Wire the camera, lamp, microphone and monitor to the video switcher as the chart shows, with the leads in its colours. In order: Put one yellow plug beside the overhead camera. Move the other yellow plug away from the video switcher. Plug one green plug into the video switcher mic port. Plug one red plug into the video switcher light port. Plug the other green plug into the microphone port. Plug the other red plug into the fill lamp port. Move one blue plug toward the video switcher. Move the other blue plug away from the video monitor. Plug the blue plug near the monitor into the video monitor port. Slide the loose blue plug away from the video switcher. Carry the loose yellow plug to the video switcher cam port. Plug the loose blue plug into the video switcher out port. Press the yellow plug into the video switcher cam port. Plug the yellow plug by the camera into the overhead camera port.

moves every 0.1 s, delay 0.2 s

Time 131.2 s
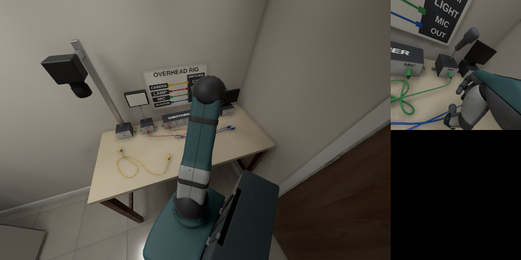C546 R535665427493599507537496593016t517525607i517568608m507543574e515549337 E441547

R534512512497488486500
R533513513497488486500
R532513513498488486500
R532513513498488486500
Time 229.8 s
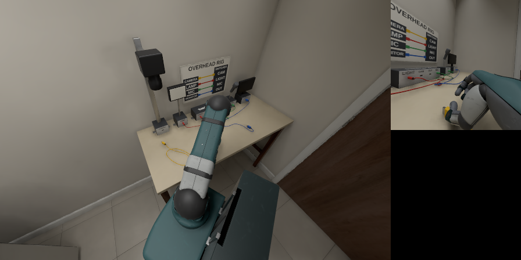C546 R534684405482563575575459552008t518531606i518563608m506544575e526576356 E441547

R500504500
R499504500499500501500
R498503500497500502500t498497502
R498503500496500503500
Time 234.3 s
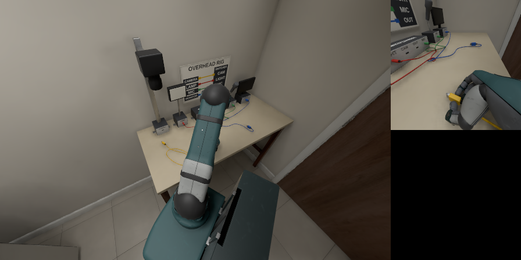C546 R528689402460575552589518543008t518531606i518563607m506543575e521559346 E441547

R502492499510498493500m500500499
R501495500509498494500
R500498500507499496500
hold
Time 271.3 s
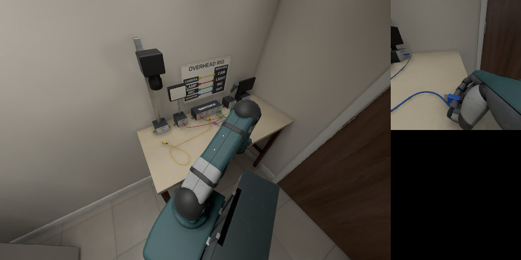C546 R591689409490572569599500514000t517535606i519556608m506544565e548572341 E441547

R531500511500503500500
R526501506
R521502501500502500500
R517501498500502500500
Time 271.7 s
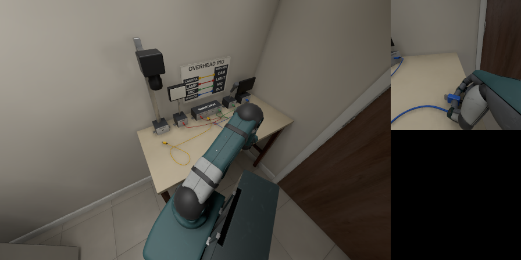C546 R604689414493572569599500510001t517535606i519556608m506545563e552576341 E441547

R510501497
hold
hold
hold
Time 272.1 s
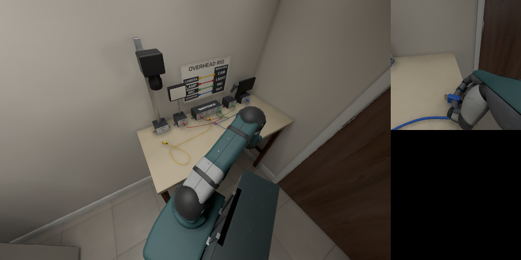C546 R609689414494572569600500508001t517535606i519556608m506545563e553578341 E441547

Rt502510495i502490494
Rt500501500i500499500
R500500500500500500500t500498500i499502500
Rt499495500i498505500
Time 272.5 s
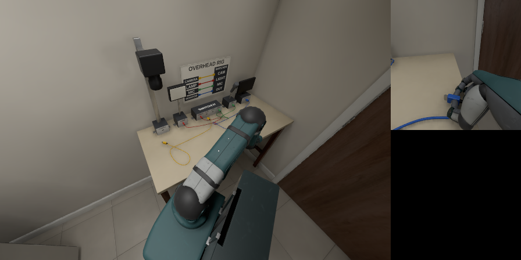C546 R610689414495572569600500508000t517535606i521556608m506545563e553578341 E441547

Rt500495501
Rt500497500i499504500m500500501
Rt500501500m500499505
Ri499502499m500500506
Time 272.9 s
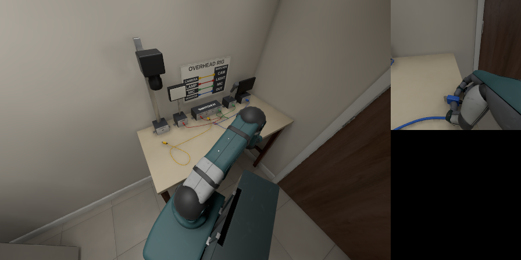C546 R610689414495572569600500508008t517530607i519561608m506545563e553578341 E441547

Rt501502500m500500506
Rm500500505
hold
hold
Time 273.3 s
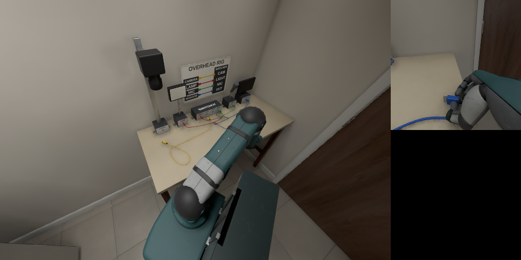C546 R610689414495572569600500508007t518531607i518563608m506544570e553578341 E441547

R500498500
R500495500
R500492500
R500490500m500500501
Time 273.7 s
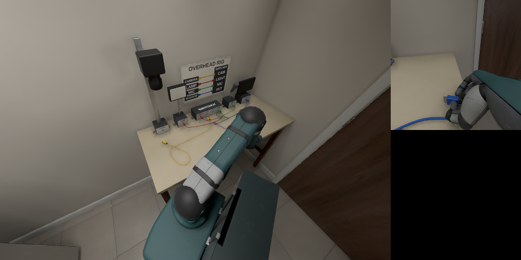C546 R610688414495572569600500508007t518532607i518563608m506544572e553577340 E441547

R500491500m500500502
hold
hold
hold
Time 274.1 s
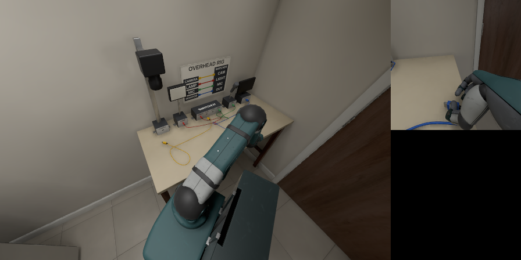C546 R610685414495572569600500508007t518532607i518563608m506544574e552575339 E441547

hold
hold
R499499501496498499500t500503500i501496500
R499499502493495499500t500505498i500496498m500500499
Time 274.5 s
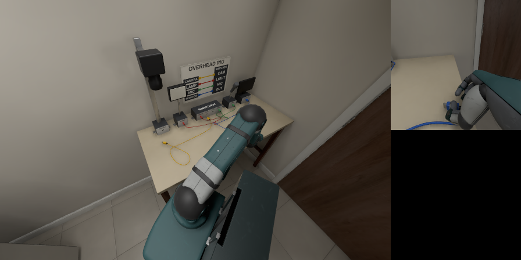C546 R610685414494573568600500508007t518532607i518563608m506544574e552575339 E441547

R499499502491494499500t500503500i500497500m500500501
R499499502492495499500t500504497i500496498m500500499
R500500502495497500500t500500501i500499501m500500501
R500502500498499500500t500503498i501496498m500500499
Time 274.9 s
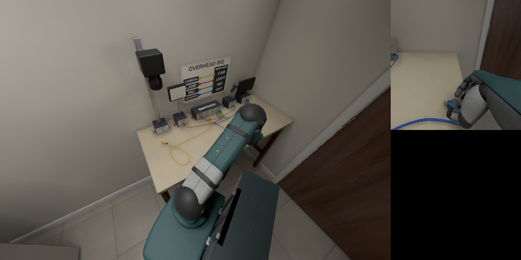C546 R609685415491580560599500515000t518536606i518559607m506543574e552573339 E441547

R500502500t500497501i500501501m500500501
R500502500t500498501
R500502500
R500502500
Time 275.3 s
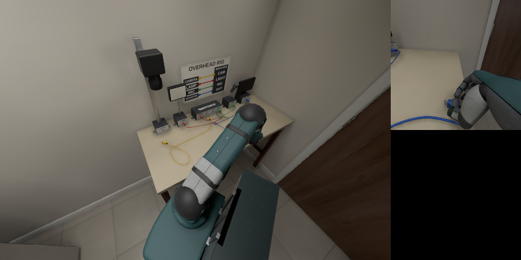C546 R609686415491581558599500516000t518535606i519558607m506543574e552574339 E441547

R499502500500501502500
R498501500499502504500
R498501500499502505500t499499501
R498501500499503505500
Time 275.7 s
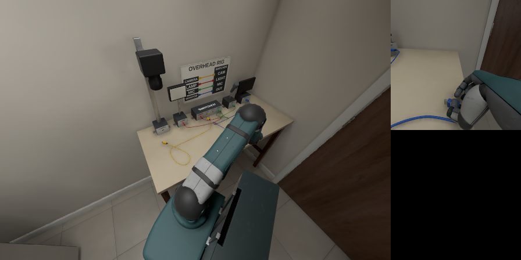C546 R609687415489581558599503515000t518536606i519559607m506543574e552574339 E441547

R498502499499503506500
R498502499499504507500
R497502499500505508500
R497503499500506508500t498498502
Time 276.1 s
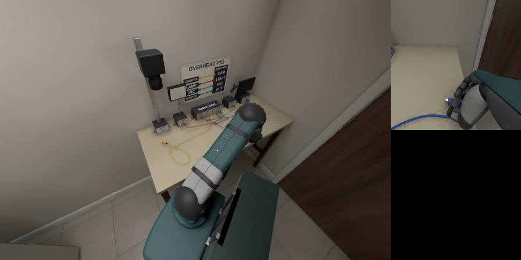C546 R608687415485580557599512510000t518536606i519559607m506543574e551573339 E441547

R498503500500506508500
R498503500499507509500
R498503500500507509500
R497502499500507508500
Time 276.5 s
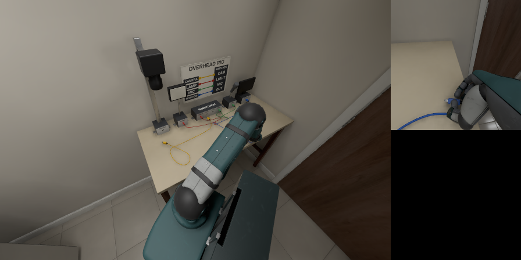C546 R606687414480578559597524500002t517534607i519559607m506543574e551573339 E441547

R496501499500506507500
R495501499500505505500t501501499
R496502499i499501501
Rt501501499
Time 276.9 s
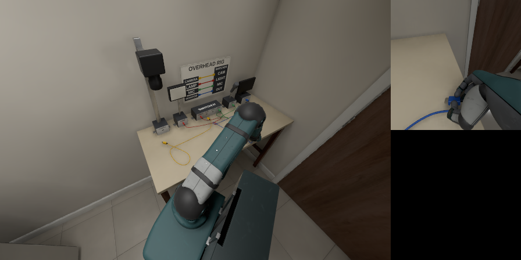C546 R604688414478576561594534491002t517534607i519558607m506543574e550572339 E441547

R500502500
R501502500500500500500i499501502
R502502500500498497500
R503502501500495494500i499502502
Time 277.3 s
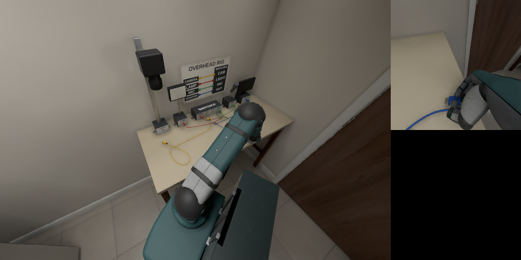C546 R605688414478576561594533492002t517534607i518558607m506543574e550572340 E441547

R502502501499492492500
R501502500499491491500t500502499
R500502500500492491500t500503499
R500502500500493491500
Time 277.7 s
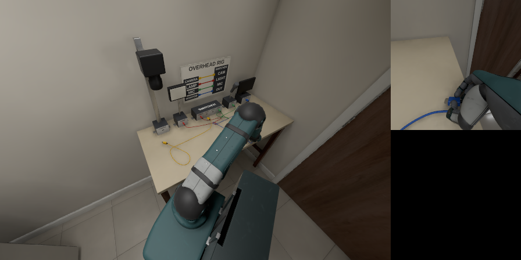C546 R606688414480579559597524501003t518533607i518559608m506543574e551573340 E441547

R500502500500492490500
R500502500501492489500t500504499
R500502500501493489500
R500502501501494490500t499504499i500500499
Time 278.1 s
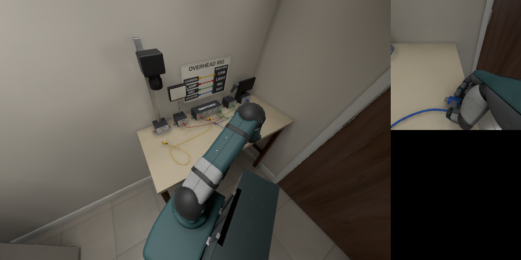C546 R606688414485581557599509512003t518534607i518560609m506543574e551573340 E441547

R499502501501497494500i500499499
hold
Rt500501499i500497499
Rt501503498i501495498m500500498
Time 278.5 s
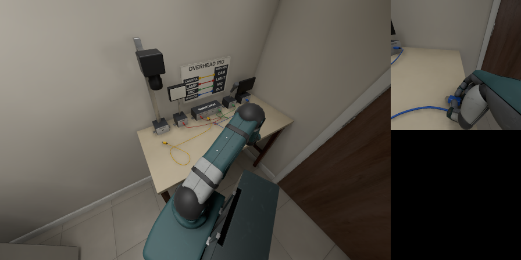C546 R605688414490581558598500517002t518535607i518560608m506543574e551574340 E441547

Rt501505497i501494497m500500497
Rm500500497
Ri500497499m500500497
Rt500502500i500500501m500500497
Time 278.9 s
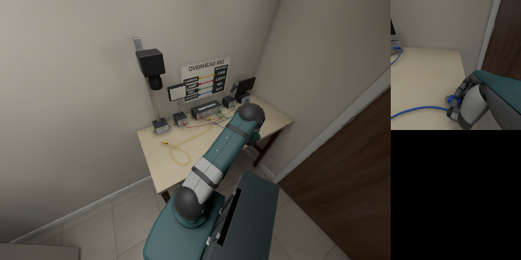C546 R605688414490581558598500517000t518537605i519555605m507543572e551574340 E441547

Rt500500501m500500497
Ri500501502m500500497
hold
Rt499500500m500501500
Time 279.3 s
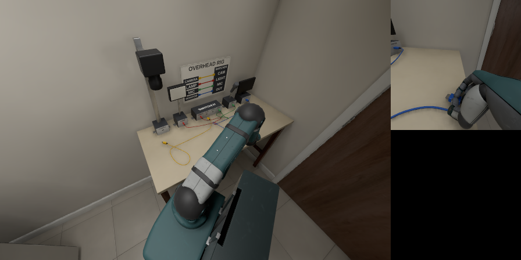C546 R605688414490581558598500518000t518538605i519555606m507544568e551574340 E441547

Rm500500502
Rm500500503
Rt500503499i500498499
Rt501508497i501493497m499500500
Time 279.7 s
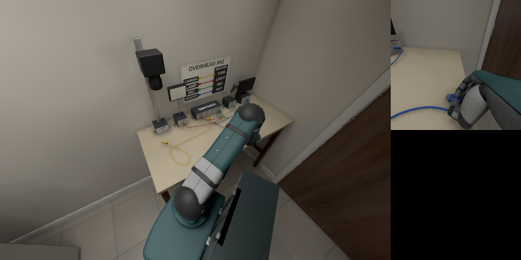C546 R605688414490581558598500518000t518538605i519555607m507544569e551574340 E441547

R499500500t502512493i502489493m500500497
Rt502512493i502490494
R499499500t502513493i502489494m500500497
R499499499500500500500m500500497
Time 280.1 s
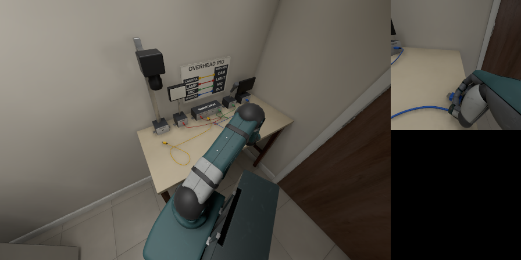C546 R605688414490581558598500518000t518541604i520552605m506544567e551574340 E441547

Rt502514492i503488493
R499500500t502514491i503487492m500501498
Rt502513492i503488493m500501498
Rt502512493i502489494
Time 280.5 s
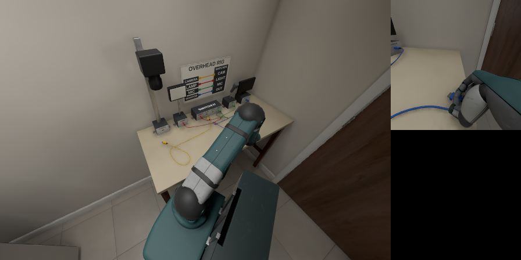C546 R605688414490581558598500518000t518542605i519552606m506544564e551573340 E441547

Rt502514491i503488492
Rt502517489i503485490
Rt503519487i504484488
hold
Ri504483488
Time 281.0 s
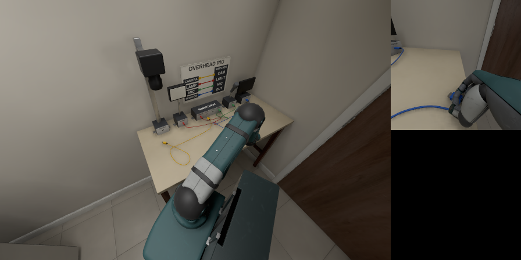C546 R605688414490581558598500518000t518542606i519551607m506545563e551573340 E441547

R500500500499501503500t503518487i504484488
R500499500497503507500t502514490i503488491m500501498
R501499500496504509500t501509493i502492494m500501497
R501499500496504509500t501505496i502496497
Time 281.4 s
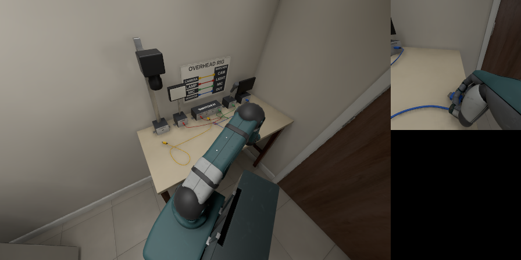C546 R605688414488581557599503516000t518542606i519551607m506545563e551573340 E441547

R501499499496505510500t500500499i501500500m500501498
R501499500497506510500t500499499i500501500m500500502
R501500500497507510500m500499505
R500500500497507510500m500498506
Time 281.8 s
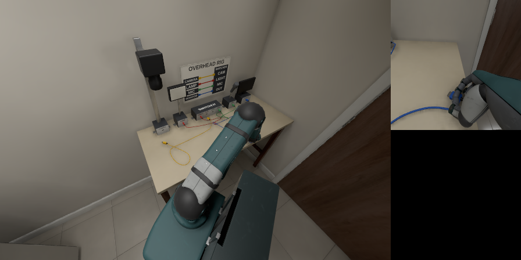C546 R605688414480582553598518509000t518541606i521552607m506546560e550572339 E441547

R500499499497508510500t500502499i500499499m500499505
R501499499498509510500t501509495i501492495m500499503
R501499500499511510500t502516490i503486491m500500501
R501500500499512510500m500500497
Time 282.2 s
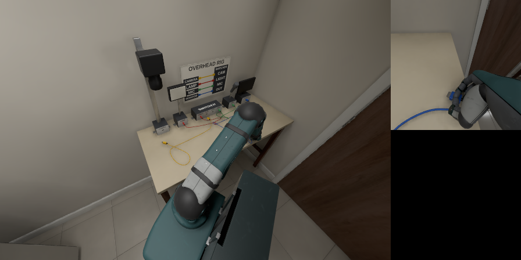C546 R605687414474581553594533496000t518540605i520553606m506544566e550572339 E441547

R501500500499509507500t502510493i502491494
R502500500t502506496i502495497
R503500500t501501499i501499500m500500497
R503501500500500500500t500499500i500502501
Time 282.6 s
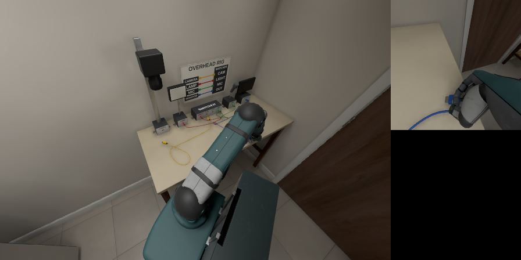C546 R605687414472578556588544483000t517541605i520551606m507544564e551573340 E441547

R502501500t499498500m500501500
R502501500m500500503
R502500499500497497500t500504497i500496497m500500505
R501500499501491493500t502512493i502489493
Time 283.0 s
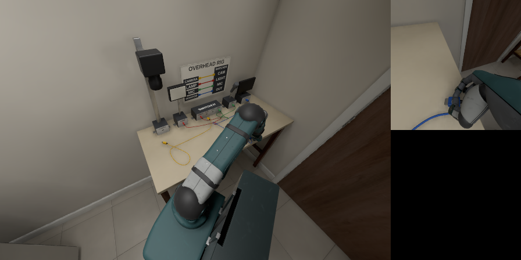C546 R606688414472578556588544483000t517539605i520553607m507545563e551574340 E441547

R500500500501489490500t503517490i503485490m500500501
R499500500501489490500t504518489i504485489m500500498
R499500500502491490500i504485490m500500497
R499500500503492490500
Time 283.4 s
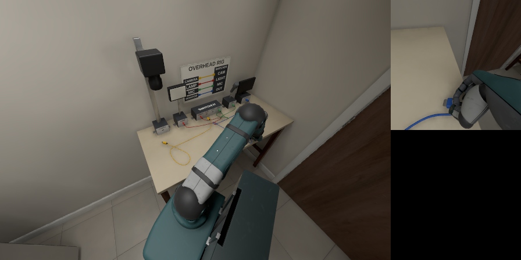C546 R606688414474581553594533496000t517541605i519551606m507544566e551573339 E441547

R499501500503492490500i504484489m500501498
R499501501503493490500t504518488
R498501500503494490500t503516490i503487491m500501498
R498501500504495490500t502511493i502490494m500501497
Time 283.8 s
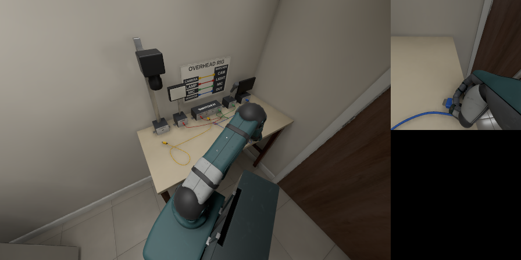C546 R606688414480582553598519507000t517541605i519551606m507545563e551573339 E441547

R499500500504496490500t502507496i502494497
R499501500504496491500t501502498i501498499m500501498
R499500500503497493500t500499499i499501500m500500501
Ri498502501m500499503
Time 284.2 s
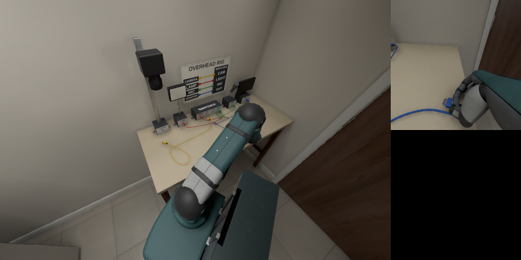C546 R606688414488581557599504515000t518542605i522551607m507546560e551574340 E441547

Ri499501500m500498505
Rm500498505
Rm500499504
Rt500501500m500500503
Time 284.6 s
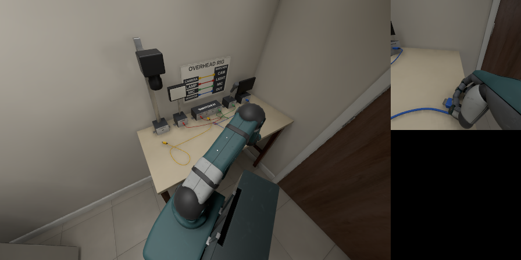C546 R606688414490581558599500517000t517540605i520553607m507545564e551574340 E441547

Ri500499500m500500502
R500501501500501502500t500499501i500501501m500500502
R500501501501503504500t500494501i499507501m500499504
R500500500502504505500t500489502i499512501m500500506
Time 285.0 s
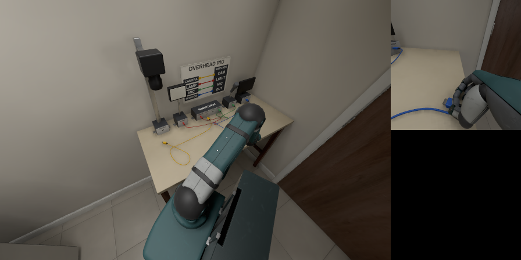C546 R606688414490581558599500517000t517540605i520553607m507544568e551574340 E441547

R500500500502505505500t500489502i498511500
R500500500502505506500t500491502i499506500
R499501500501505506500t500495500
R499501500501504505500
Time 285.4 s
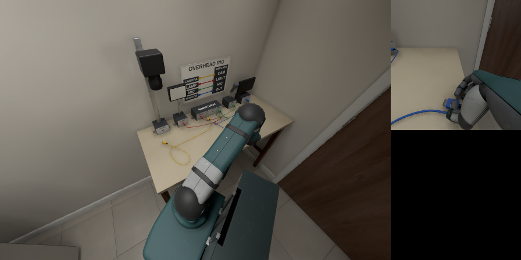C546 R606688414487578561599508510010t518529607i518565608m507544574e551574340 E441547

R500500500502504503500
Rt500501500i500499500
R500500499501501501500t500502500
Rt500503500
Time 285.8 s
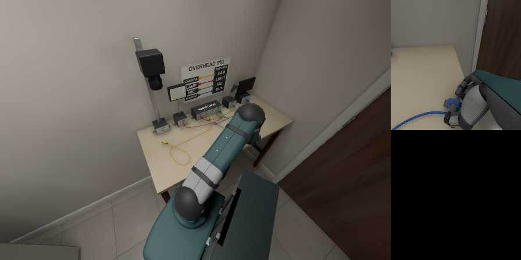C546 R606688414486576564599514505013t518527606i518565608m507544574e551574340 E441547

R500500500
hold
hold
hold
hold
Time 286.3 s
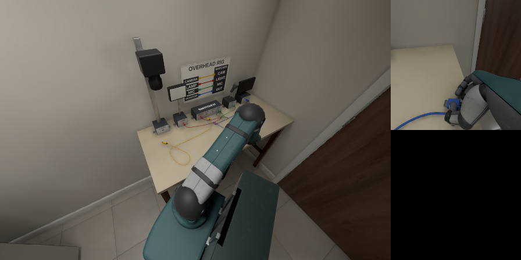C546 R606688414486576564599514505010t518530606i518564608m507544574e551574340 E441547

R499501500497500503500t500502500i500498500
R499501500494501507500t500501499i500497499
R499501501493501508500t500505498i501494497m500500498
R499501500493501507500t500508496i501491495m500500497
R499501500494500506500t499499501i499502501m500500501
